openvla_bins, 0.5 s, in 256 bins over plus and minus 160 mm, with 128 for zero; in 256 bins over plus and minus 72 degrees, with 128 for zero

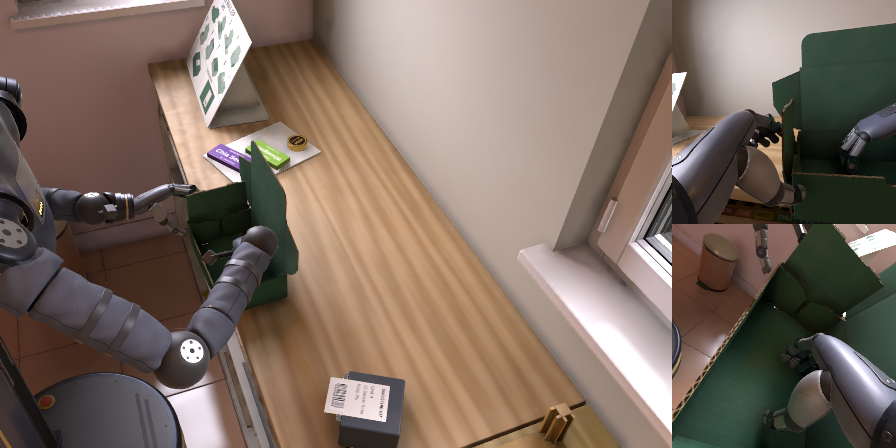R -209 115 1484, -3 72 69, -34 -66 67, 70, tips 15 3 124, 21 88 125, 4 88 125, -12 90 122, -27 92 108. L -342 -17 1514, 77 53 36, -53 84 -12, 70, tips 15 -4 124, 21 -90 125, 4 -89 125, -12 -90 121, -27 -91 109. Base. Camera 1945, 4 -73 -69

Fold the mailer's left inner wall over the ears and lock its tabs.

128 128 128 128 128 128 182 128 128 128 128 128 128 128 128 128 128 128 128 128 128 128 137 129 127 135 127 130 192 128 130 128 128 128 128 128 127 128 128 126 128 128 127 127 128 128 128
